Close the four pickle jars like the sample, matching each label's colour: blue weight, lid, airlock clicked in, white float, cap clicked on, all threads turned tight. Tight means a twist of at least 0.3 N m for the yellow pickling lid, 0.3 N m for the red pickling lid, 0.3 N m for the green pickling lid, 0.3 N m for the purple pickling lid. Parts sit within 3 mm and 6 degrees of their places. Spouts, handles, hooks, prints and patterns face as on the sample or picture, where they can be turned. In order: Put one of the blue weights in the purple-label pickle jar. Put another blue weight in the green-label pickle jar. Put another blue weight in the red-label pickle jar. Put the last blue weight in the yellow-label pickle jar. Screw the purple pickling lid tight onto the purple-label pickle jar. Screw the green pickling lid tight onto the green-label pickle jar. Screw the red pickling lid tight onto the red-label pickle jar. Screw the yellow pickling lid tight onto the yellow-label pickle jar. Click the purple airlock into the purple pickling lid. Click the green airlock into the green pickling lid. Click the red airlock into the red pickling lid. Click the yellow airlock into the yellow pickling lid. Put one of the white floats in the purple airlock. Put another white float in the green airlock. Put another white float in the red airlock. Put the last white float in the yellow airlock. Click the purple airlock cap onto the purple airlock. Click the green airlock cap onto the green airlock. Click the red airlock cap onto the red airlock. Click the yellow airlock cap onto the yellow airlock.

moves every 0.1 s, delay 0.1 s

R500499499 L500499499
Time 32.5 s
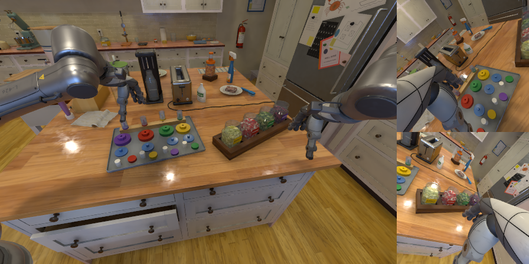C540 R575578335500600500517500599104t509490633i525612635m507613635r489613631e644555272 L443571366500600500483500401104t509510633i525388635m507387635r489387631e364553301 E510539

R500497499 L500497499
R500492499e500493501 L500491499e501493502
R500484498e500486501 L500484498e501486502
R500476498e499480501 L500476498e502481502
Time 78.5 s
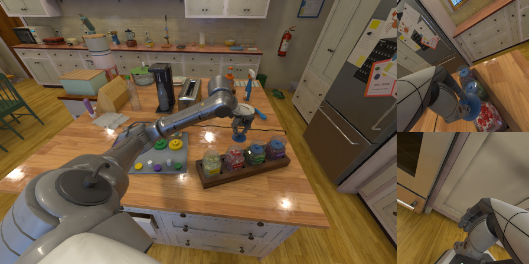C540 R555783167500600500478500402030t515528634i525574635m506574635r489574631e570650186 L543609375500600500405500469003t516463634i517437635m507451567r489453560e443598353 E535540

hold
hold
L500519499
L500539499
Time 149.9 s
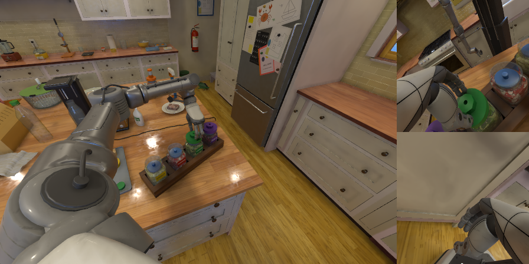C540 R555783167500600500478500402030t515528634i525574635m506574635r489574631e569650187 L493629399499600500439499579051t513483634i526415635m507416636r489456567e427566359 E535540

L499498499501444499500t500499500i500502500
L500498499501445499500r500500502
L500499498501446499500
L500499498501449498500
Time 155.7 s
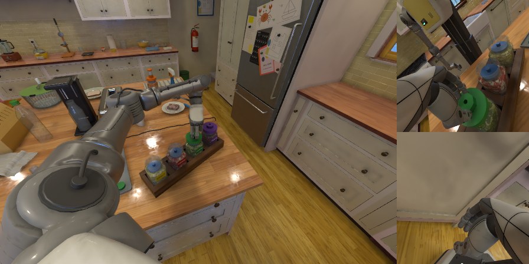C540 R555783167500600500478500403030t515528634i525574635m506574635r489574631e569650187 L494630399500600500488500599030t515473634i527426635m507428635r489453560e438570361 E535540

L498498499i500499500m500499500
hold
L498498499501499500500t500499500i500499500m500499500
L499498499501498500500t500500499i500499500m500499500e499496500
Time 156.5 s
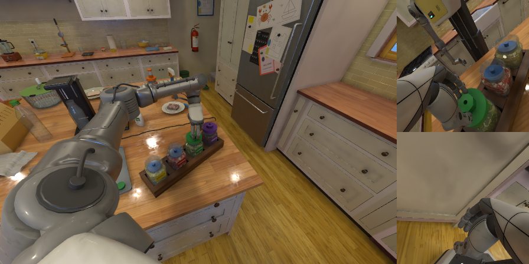C540 R555783167500600500478500403030t515528634i525574635m506574635r489574631e569650186 L493629399499600501468499595043t514479633i527420635m507421635r489454562e432566361 E535540

L499498499500444499500t500501500i499499500r500501505
L499498499500444499500r500502505
L500498498501445499500
L500498498501446499500
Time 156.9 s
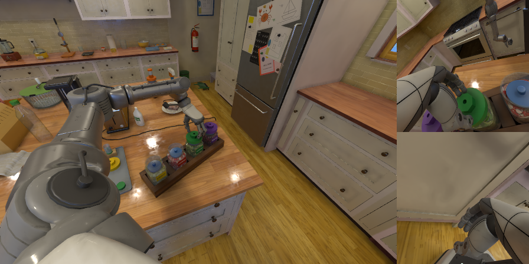C540 R555783167500600500478500402030t515528634i525574635m506574635r489574631e570650186 L493629399498600500411498545051t513483634i526416635m507416635r489456569e413562353 E535540

L500498498501450499500t500499500
L500498498501454498500
L501499496501458498500e484498487
L502499495501457499500e487523489
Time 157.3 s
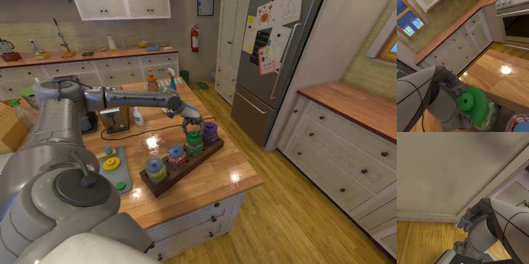C540 R555783168500600500478500403030t515528634i525574635m506574635r489574631e570650187 L492629400498600499403498476050t513482634i526416635m507416635r489457571e400555346 E535540

L502499497501453499500e490539490
L501499498502448499500
L501498499502445499500
L502498498502444500500
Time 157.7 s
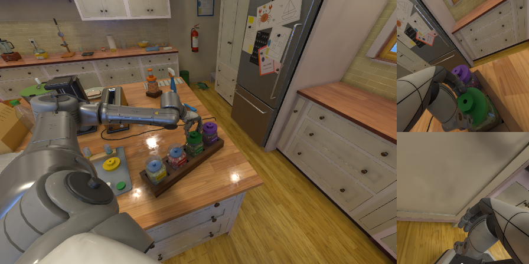C540 R556783168500600500478500403030t515528634i525574635m506574635r489574631e570650187 L493629399499600498437498422050t513482634i526416635m507416635r489457571e397566343 E535540

L502498498502444500500
L502498498502456501500
L501498498501477501500
hold
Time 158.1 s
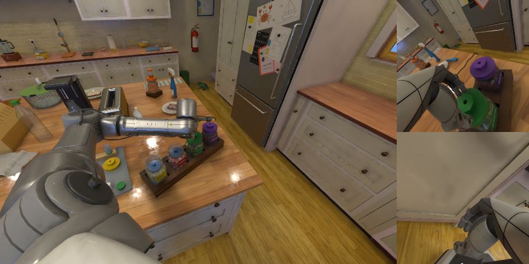C540 R555783168500600500478500403030t515528634i525574635m506574635r489574631e570650187 L493629399501600500505500400050t513482634i526416635m507416635r489457571e408580347 E535540

L499498498
hold
hold
L501500500500499500500t500499500i500502500m500501500
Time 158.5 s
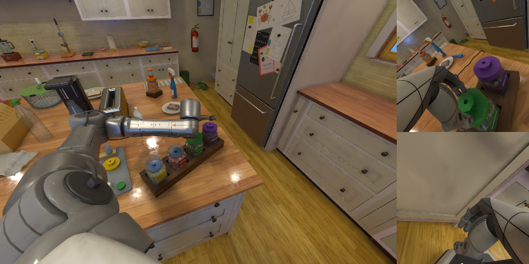C540 R555783168500600500478500403030t515528634i525574635m506574635r489574631e570650187 L493629399500600500511500401050t513482634i526416635m507416635r489457571e410581348 E535540

L502501500t501496500i500505500m500504500
Li500505500m500504500
Lt501496500i500505500m500504500
Lt501497500i500505500m500504500
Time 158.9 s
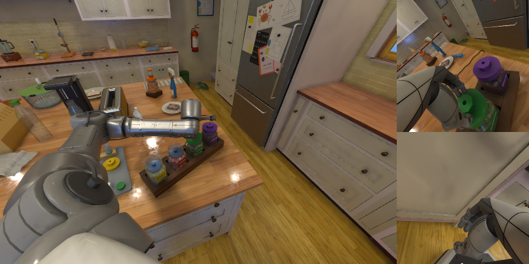C540 R555783167500600500478500403030t515528634i525574635m506574635r489574631e570650187 L493630399500600500512500401043t514479634i526420635m507419635r489457571e410582348 E535540

Lt500497500i500505500m500504500
Lt500497500i500505500m500504500
Lt500501500i500501500m500504500
Lm500504500
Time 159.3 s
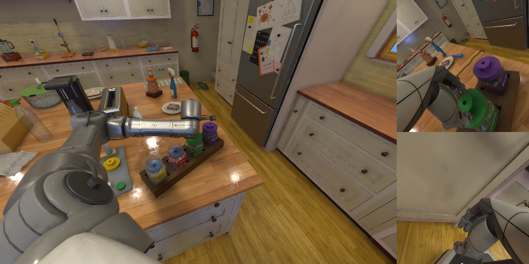C540 R555783168500600500478500403030t515528634i525574635m506574635r489574631e570650187 L493630399500600500512500401036t514477634i526425636m507424635r489457571e410582348 E535540

L500499498500503500500t500500501i500502499m500499500
L500500498500519500500t501484497i499509498m500506498r500500499
L500500499500537500500t503471492i498515496m499512495r500500497
L499499499500547500500t502474493e468467488
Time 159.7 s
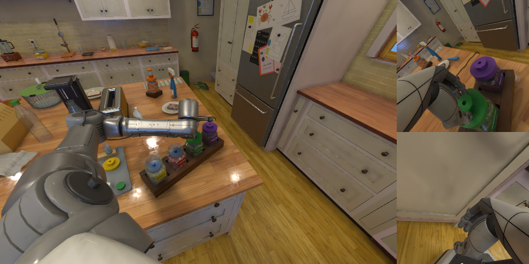C540 R555783167500600500478500402030t515528634i525574635m506574635r489574631e569650187 L493630399499600500495500400033t514476634i526427635m507426635r489457571e408580347 E535540

L499499499500549499500t502471491i498515496m500512496r500500497
L499499499500550499500t503468489i498518495m500514495r500500497
L500499499500550499500t503464487i498520494m500516494r500500497
L500499499500548500500t504461485i497522493m499518493r500500497
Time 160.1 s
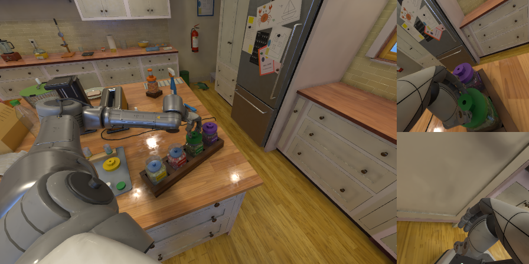C540 R555783168500600500478500403030t515528634i525574635m506574635r489574631e570650187 L493630399499600500433499426031t515474634i526427635m507427634r489457567e398568343 E535540

L499499500500546500500t504461485r500499497
L499499500500545500500t504461485r500499497
L500499500499545500500t504462484m500517493r500499497
L501500500499546500500t504462484r500499498
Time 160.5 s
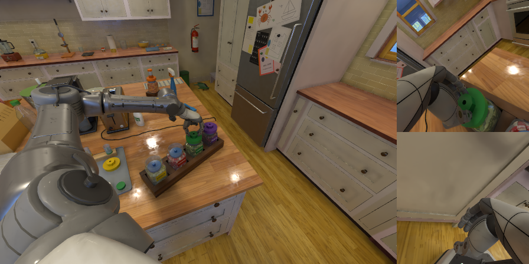C540 R555783168500600500478500403030t515528634i525574635m506574635r489574631e569650187 L493630400499600501402499481031t515474634i526427635m506427634r489456563e399559346 E535540

L501499500499548499500t503462485r500499498
L501499500499549500500t503462485r500499499
L501499499500550500500t503462485r500498499
L502499499500550501500t503462485
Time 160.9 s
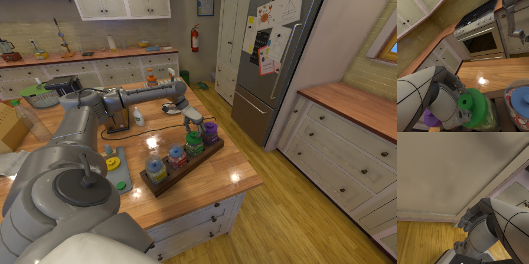C540 R555783168500600500478500403030t515528634i525574635m506574635r489574631e570650187 L493630399500600500411500546031t515474634i526427635m506427634r489454561e411565352 E535540

L502499499500550501500t503462485
L501499499500545501500t503462485
L501499499500536501500t503462485e537501511
L501499499500528501500t503462485i497523492
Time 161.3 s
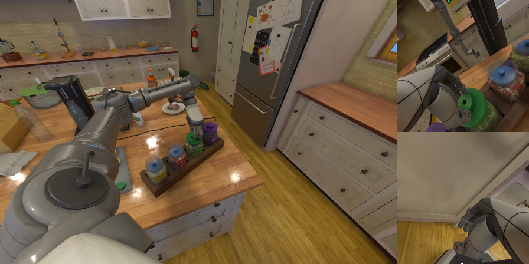C540 R555783167500600500478500403030t515528634i525574635m506574635r489574631e569650187 L493630399501600500457500590031t515474634i526426635m506427634r489453560e428570359 E535540

L501498499500523501500t503462485
L501498499500521501500t503462485e521497505
L501499498501519501500t503462485e517492505
L500498499501515501500t502463485m500516493
